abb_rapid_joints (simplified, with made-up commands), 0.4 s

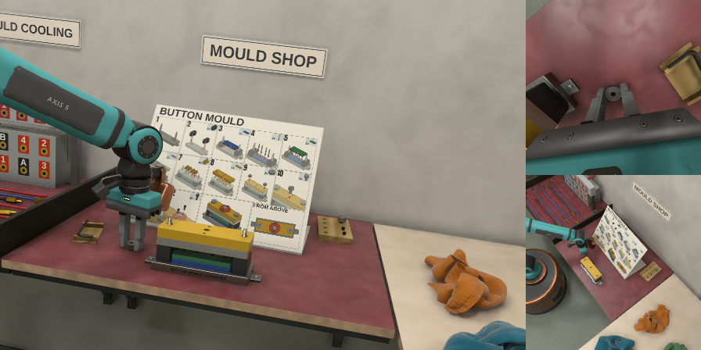R joints 17 -5 120 0 65 -22, 549 -149 16, 0 0 -100, -8 100 0, 26. Base. Camera -195 -816 444, 87 43 -24, 47 -88 11
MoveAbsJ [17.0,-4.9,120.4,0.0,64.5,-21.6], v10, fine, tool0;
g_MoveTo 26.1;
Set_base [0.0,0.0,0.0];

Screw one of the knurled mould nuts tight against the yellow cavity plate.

MoveAbsJ [18.3,-6.8,114.0,-0.1,72.8,-28.5], v150, fine, tool0;
g_MoveTo 0.5;
Set_base [0.0,0.1,0.0];
